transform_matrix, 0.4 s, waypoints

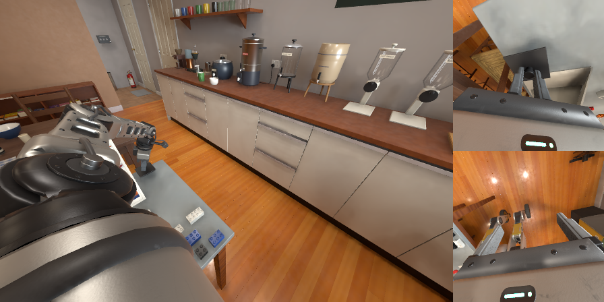R 272 -260 260, 0 0 -100, 0 -100 0, 110. L 195 734 60, -29 17 -94, -51 -86 -1, 20. Base. Head 45 38. Camera 101 61 581, 56 56 -61, 71 -71 0
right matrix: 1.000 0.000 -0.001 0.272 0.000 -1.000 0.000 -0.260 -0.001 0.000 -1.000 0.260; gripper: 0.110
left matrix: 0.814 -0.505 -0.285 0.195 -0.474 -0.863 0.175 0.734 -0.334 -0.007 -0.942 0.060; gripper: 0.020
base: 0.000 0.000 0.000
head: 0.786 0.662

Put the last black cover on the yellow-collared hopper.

right matrix: 1.000 0.000 0.000 0.272 0.000 -1.000 0.000 -0.260 0.000 0.000 -1.000 0.260
left matrix: 0.816 -0.503 -0.285 0.196 -0.473 -0.864 0.172 0.734 -0.333 -0.006 -0.943 0.156; gripper: 0.000
